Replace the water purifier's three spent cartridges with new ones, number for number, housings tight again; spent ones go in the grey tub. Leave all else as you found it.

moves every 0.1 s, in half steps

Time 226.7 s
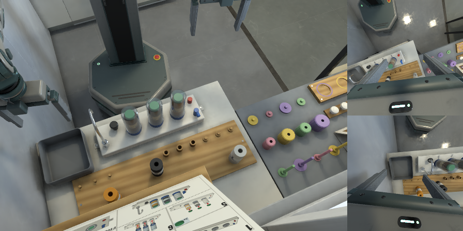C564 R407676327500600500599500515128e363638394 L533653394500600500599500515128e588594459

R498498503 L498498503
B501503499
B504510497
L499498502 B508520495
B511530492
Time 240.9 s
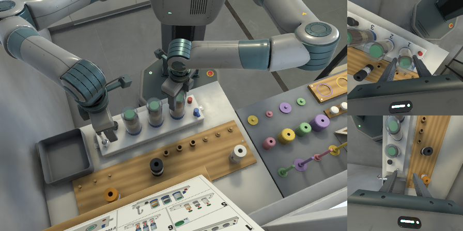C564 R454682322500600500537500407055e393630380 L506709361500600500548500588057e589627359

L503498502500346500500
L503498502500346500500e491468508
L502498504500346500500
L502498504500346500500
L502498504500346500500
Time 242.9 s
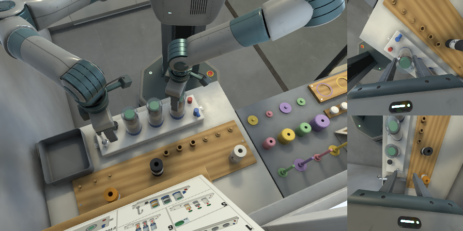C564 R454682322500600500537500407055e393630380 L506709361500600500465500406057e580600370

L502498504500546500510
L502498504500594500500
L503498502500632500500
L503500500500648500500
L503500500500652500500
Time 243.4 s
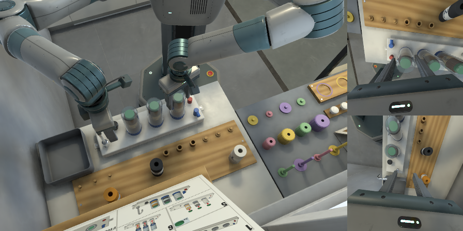C564 R454682322500600500537500407055e393630380 L506709361500600501414501448067e583606367

L502500501500654500500e519548479
L502498501499654502500
L502498501499652502500
L502498501499652502500
L502498501500652500500
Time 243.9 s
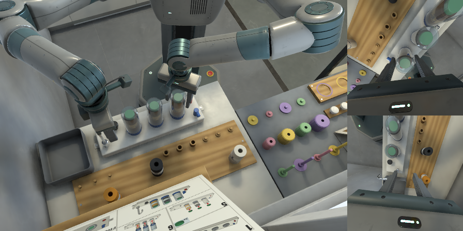C564 R454682322500600500537500407055e393630380 L506709361500600500412500547067e587615363

L502500501500654500500e508540486
L502500504500654500500
L500498503500654500500
L503498502500654500500
L502498501500654500500
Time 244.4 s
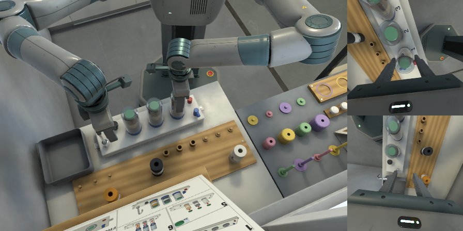C564 R454682322500600500537500407055e393630380 L506709361501600500497500600067e588622361

L502498501500654500500e506540489
L502498501500654500500
L500498503500654500500e506532492
L503500502500654500500
L502500501500654500500
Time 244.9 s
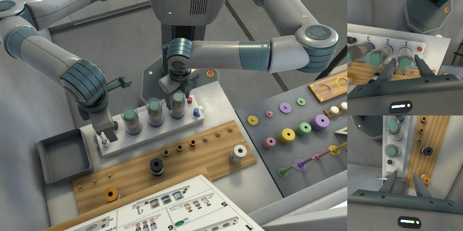C564 R454682322500600500537500407055e393630380 L506709361500600500585500553067e590629359

L503500502500652500500e502530494
L502498501500652500500
L502498501500654500500
L502498501500654500500e501524496
L500498503500654500500
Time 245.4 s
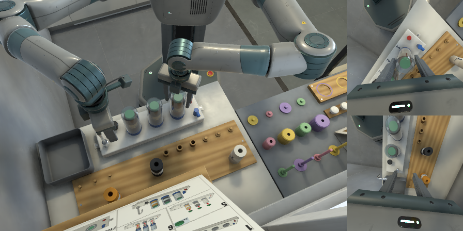C564 R454682322500600500537500407055e393630380 L506709361500600500589500453067e591635358

L503498502500654500500
L502498504500654500500
L502498501499646502500e502522497
L502500501500606500500
L502498501499562502500
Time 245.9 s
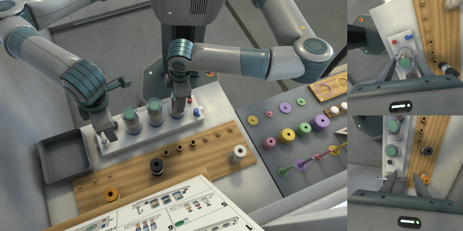C564 R454682322500600500537500407055e393630380 L506709361500600501516501401067e591639357

hold
L503498502500508500479
hold
L502498504500500500500
hold
L502498504500492500500
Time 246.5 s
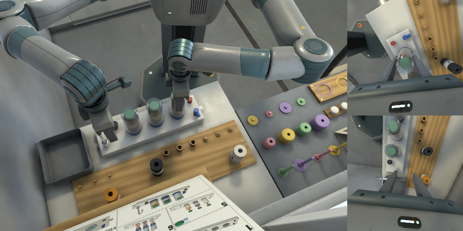C564 R454682322500600500537500407055e393630380 L506709361499600500509500400057e591639357

L502498504500454500500
L502498504500408500500
L502498504500372500500
L502498504500354500500e498480503
L502498504500348500500
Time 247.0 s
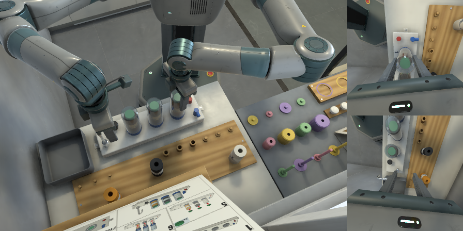C564 R454682322500600500537500407055e393630380 L506709361499600500561500421057e591637357

L503498502500346500500
L503498502500346500500e496474505
L503498502500346500500
L503498502500346500500
L503498502500346500500
